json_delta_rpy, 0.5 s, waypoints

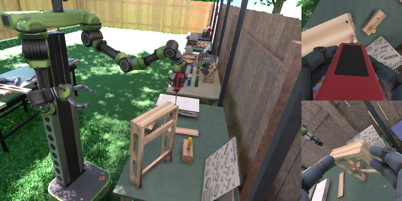R 476 -261 1398, 89 41 -20, 22 -77 -60, 54, tips 0 -36 145, 12 35 146, -12 35 146. L 786 177 1395, 1 -1 -100, 63 78 0, 35, tips 0 25 143, 12 -27 146, -12 -26 146. Base. Camera 1154 -918 1867, -40 79 -46, 88 47 6

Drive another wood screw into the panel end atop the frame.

{"right": {"position": {"x": 2.7, "y": 0.7, "z": -0.9}, "rotation": {"roll": -0.1, "pitch": 0.1, "yaw": 0.0}, "grip": 0.44, "thumb": {"thumb_x": 0.0, "thumb_y": 0.4, "thumb_z": 0.1}, "index": {"index_x": 0.0, "index_y": 0.3, "index_z": 0.0}, "middle": {"middle_x": 0.0, "middle_y": 0.3, "middle_z": 0.0}}, "left": {"position": {"x": 0.2, "y": 0.6, "z": -21.5}, "rotation": {"roll": 0.2, "pitch": 1.0, "yaw": -0.9}, "grip": 0.16, "thumb": {"thumb_x": 0.0, "thumb_y": -39.8, "thumb_z": -21.8}, "index": {"index_x": 0.0, "index_y": 34.6, "index_z": -13.9}, "middle": {"middle_x": 0.0, "middle_y": 34.0, "middle_z": -13.9}}}
